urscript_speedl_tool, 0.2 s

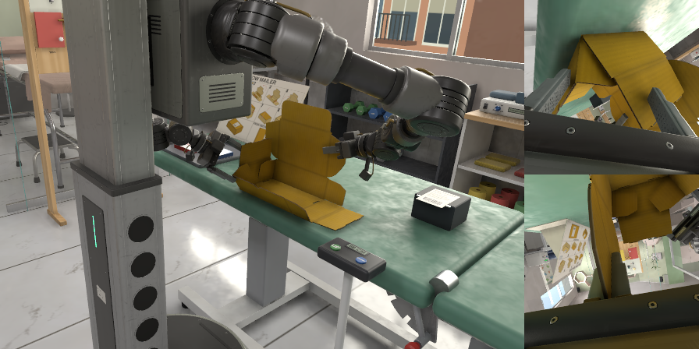R 219 405 1269, -65 34 68, -72 0 -69, 2. L -56 479 1309, 83 54 15, 28 -63 72, 101. Base. Camera 564, 2 36 93, 100 -5 0

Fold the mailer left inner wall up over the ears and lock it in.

speedl(in_tool([0.001, 0.024, -0.003, 0.00, 0.00, 0.00]), a=5) # right
rq_move(255) # right
speedl(in_tool([-0.003, 0.057, 0.058, 0.03, -0.01, 0.04]), a=5) # left
rq_move(28) # left
set_base([0.000, 0.000, 0.00])
